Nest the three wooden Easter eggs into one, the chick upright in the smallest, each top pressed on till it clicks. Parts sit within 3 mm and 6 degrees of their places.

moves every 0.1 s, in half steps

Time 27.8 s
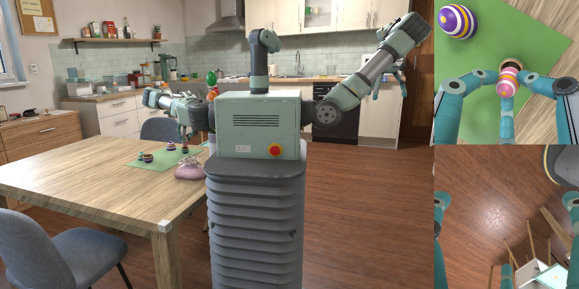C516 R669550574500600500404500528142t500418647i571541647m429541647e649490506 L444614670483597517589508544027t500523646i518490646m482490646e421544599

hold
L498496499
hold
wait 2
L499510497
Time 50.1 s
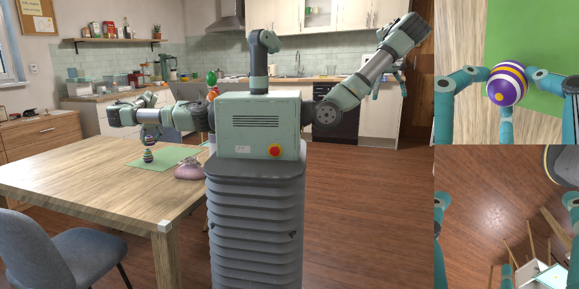C516 R668550574500600500404500528142t500418647i571541647m429541647e649491506 L399606643484594530598513512050t500534646i527484646m471483646e392556557

L487510468
L495508485
hold
hold
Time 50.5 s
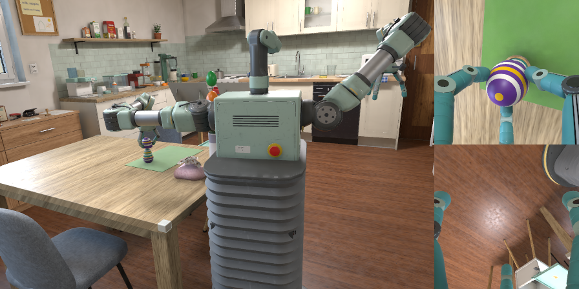C516 R668550574500600500404500528142t500418647i571541647m429541647e649491506 L397608639484594529598513512050t500534646i527484646m471483646e391557553

hold
L499512497498500499500
L498528499
L498544499497500498500
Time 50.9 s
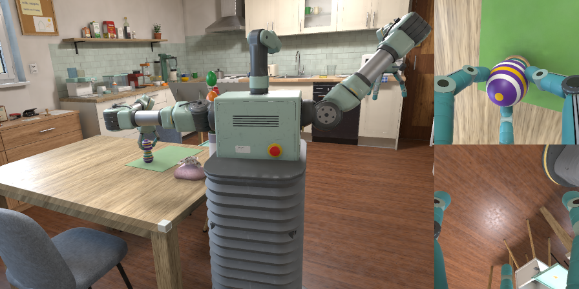C516 R668550574500600500404500528142t500418647i571541647m429541647e649491506 L397612639484595528598513512050t500534646i527484646m471483646e391557553

L498548499
L501540498
L501528498
L501512498
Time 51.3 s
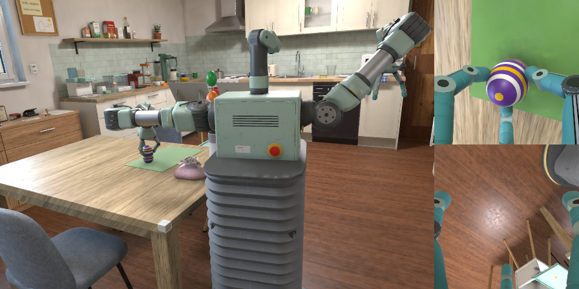C516 R668550574500600500404500528142t500418647i571541647m429541647e649491506 L397619639485595527598512512050t500534646i527484646m471483646e391558554

hold
Lt500489497i488507496
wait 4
L501496498
hold
hold
L501498498
L501500498
L501504498
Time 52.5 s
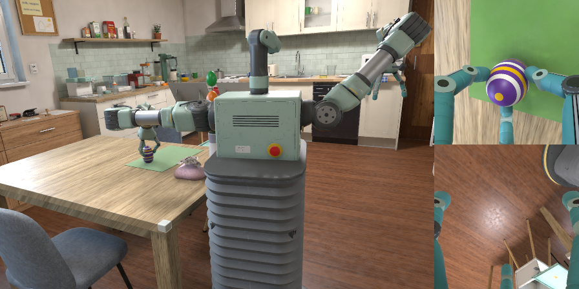C516 R668550574500600500404500528142t500418647i571541647m429541647e649491506 L397620639485595528599512512050t500534646i527484646m471483646e391558554

L501508498
hold
hold
hold
L501502498t500486496i485508495m517510493
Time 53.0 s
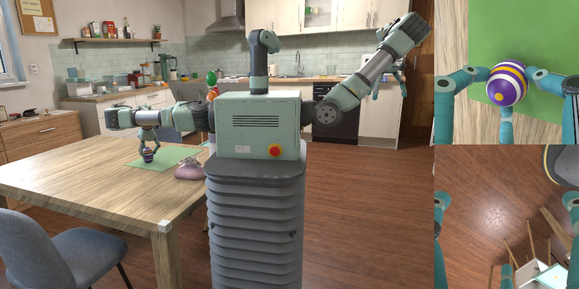C516 R668550574500600500404500528142t500418647i571541647m429541647e649491506 L397621639485595528598512512050t500534646i527484646m471483646e391558554

L501508498t500479493i476513490m526515488
L501510498t500478492i475514489m527516487
L499510497
Lm527517487
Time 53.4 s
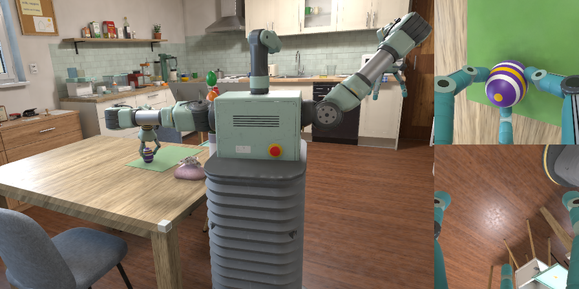C516 R669550574500600500404500528142t500418647i571541647m429541647e649491506 L397622639485595528598512512049t500532646i527484646m472482646e391557554

Li474514488
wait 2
L499502497t500483493i479512491m523516489
L499494497t500485495i481511493m520514491
L499490497t500486495i483510494m518513492
L499488497t500487496i485509495m517512493
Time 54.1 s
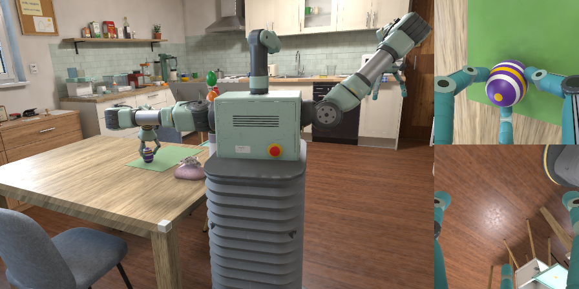C516 R668550574500600500404500528142t500418647i571541647m429541647e649491506 L397622639485595527599512512049t500533646i527484646m472483646e391557554

Lt500488496i485508495m516511493
Li486507495m516511494
Lt500489496m515510494
Lt500489497
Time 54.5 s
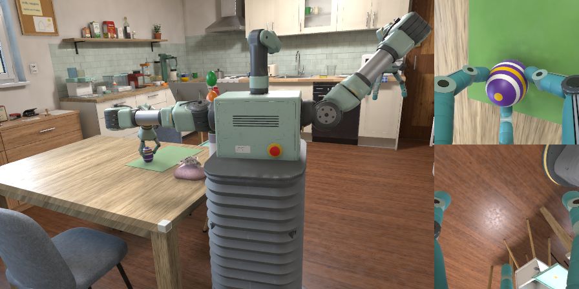C516 R668550574500600500404500528142t500418647i571541647m429541647e649491506 L397621639485595528599512512050t500533646i527484646m472483646e391557554

Li487507496
L501498498
L501504498m514509495
L501506498
hold
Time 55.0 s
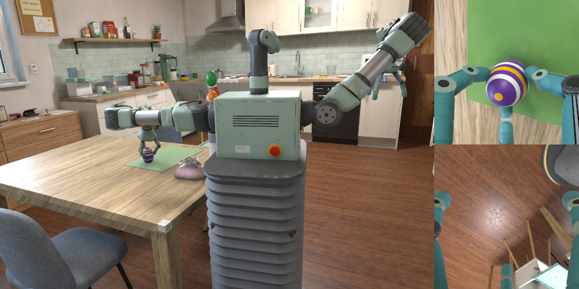C516 R668550574500600500404500528142t500418647i571541647m429541647e649491506 L397622639485595528599512512050t500534646i527484646m471483646e391557554

L499500497
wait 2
Lt500494499i494503499m507505498
L499498497t500500501i499500500m501500500
L499496497t500502500i501499500m499499500
L499494497t500503500i502499500m498499500
L501482498t500503499i503498500m497498500
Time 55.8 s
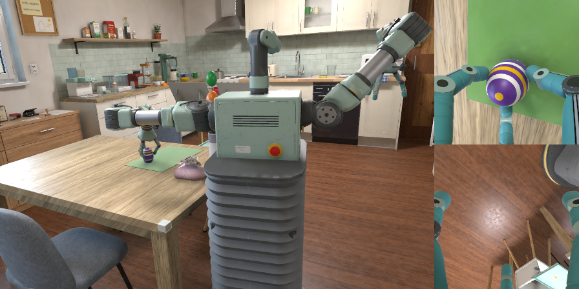C516 R668550574500600500404500528142t500418647i571541647m429541647e649491506 L397621639485595528599512512054t500536647i529483647m470482647e391557554

L501464498t500508500i508495500m493496500
L503438499t500512500i513493500m489494500
L503420495i511494500m490495500
L509408489
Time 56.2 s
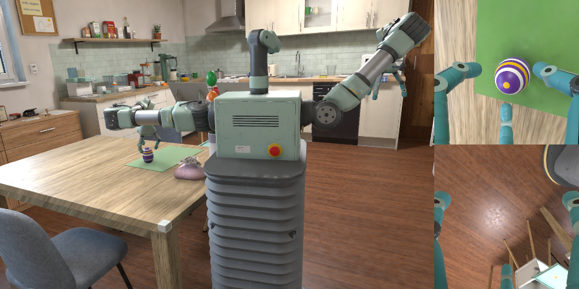C516 R668550574500600500404500528142t500418647i571541647m429541647e649491506 L397612639485595528599512512076t500547647i539477647m461477647e391557554

L516406482
Re499498504 L527416473e500502500
L532432466
L530452469
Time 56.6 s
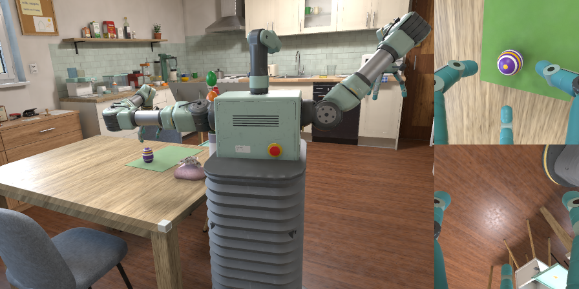C516 R668550574500600500404500528142t500418647i571541647m429541647e649490506 L401596635485595528599512512082t500549646i542476647m458476647e391557553

L522474474
L514486485
hold
hold
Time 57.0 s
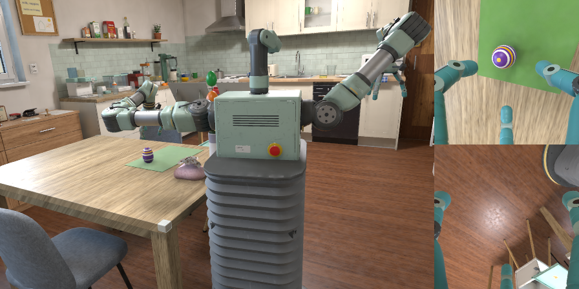C516 R668550574500600500404500528142t500418647i571541647m429541647e649490506 L404593632485595528598512512082t500549646i542476647m458476647e391557552

hold
hold
hold
hold
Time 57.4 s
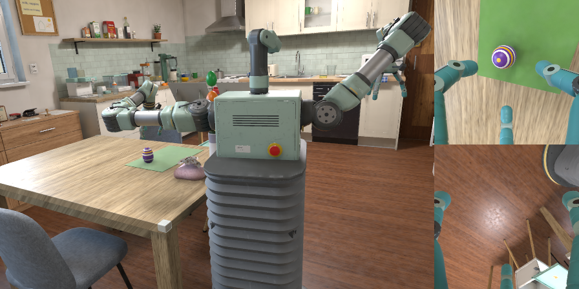C516 R668550574500600500404500528142t500418647i571541647m429541647e649490506 L404593632485595528599512512082t500549646i542476647m458476647e391557552

hold
hold
hold
hold
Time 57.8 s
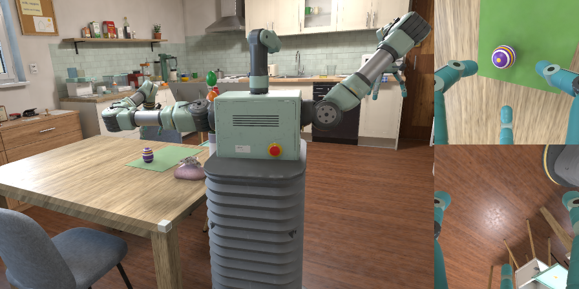C516 R668550574500600500404500528142t500418647i571541647m429541647e649490506 L404593632485595528599512512082t500549646i542476647m458476647e391557552

done
